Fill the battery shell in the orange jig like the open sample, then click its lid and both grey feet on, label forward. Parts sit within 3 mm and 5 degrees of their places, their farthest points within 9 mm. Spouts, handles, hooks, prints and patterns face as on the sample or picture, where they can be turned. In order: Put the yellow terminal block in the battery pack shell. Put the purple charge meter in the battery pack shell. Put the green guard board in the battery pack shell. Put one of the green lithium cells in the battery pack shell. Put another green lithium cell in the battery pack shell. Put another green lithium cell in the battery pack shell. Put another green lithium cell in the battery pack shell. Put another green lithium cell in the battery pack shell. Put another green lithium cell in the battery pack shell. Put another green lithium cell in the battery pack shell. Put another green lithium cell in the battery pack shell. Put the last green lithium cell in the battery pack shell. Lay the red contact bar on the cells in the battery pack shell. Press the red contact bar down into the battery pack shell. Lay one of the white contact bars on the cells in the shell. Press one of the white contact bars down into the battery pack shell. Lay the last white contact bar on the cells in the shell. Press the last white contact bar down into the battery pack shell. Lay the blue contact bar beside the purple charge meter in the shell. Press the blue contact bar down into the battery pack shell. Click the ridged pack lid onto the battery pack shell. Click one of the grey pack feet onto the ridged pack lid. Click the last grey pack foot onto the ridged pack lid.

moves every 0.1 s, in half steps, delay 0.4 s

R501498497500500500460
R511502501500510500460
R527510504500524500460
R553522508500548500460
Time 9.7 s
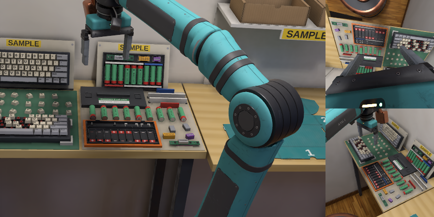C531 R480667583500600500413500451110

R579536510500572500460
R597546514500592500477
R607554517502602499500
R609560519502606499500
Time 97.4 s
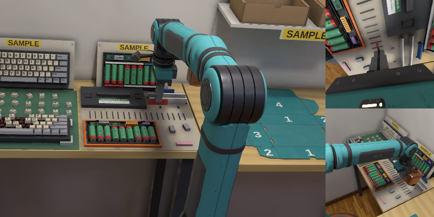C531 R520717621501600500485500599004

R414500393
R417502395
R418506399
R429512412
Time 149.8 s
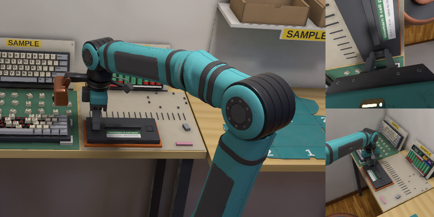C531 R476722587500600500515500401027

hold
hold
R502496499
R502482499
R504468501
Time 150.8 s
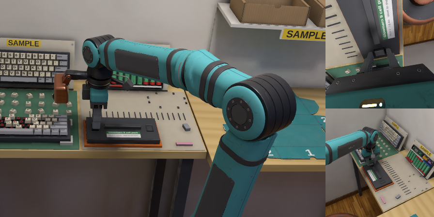C531 R476718587500600500516500401038

R616494531499492498500
R618496533501492497500
R618498533501490497500
R618498533502490499500
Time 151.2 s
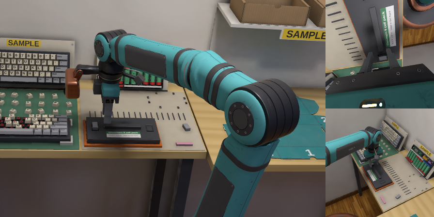C531 R485716589499600500518500402038

R618500533501490497500
R618500533501490497500
R618502533501490497500
R616506531501492497500
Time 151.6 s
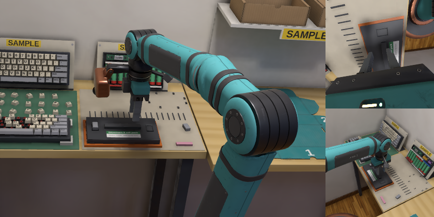C531 R506716595499600500524500403038

R609512529501492497500
R588524524499494498500
R564530517499494498500
R535530510
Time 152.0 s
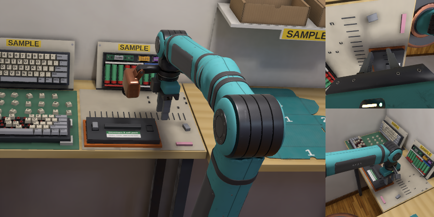C531 R527716601499600500530500405038

R516522503
R504514499
R501508497
R499504498
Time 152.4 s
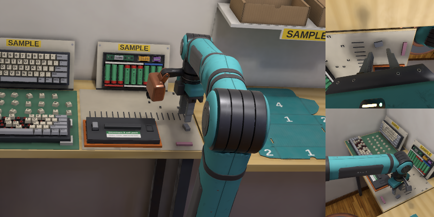C531 R544721606499600500534500406038

hold
hold
hold
R500508500
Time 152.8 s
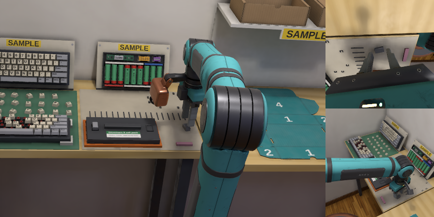C531 R545723607500600500535500406038

R501518502
R501524502
R500522500
hold
R499506498
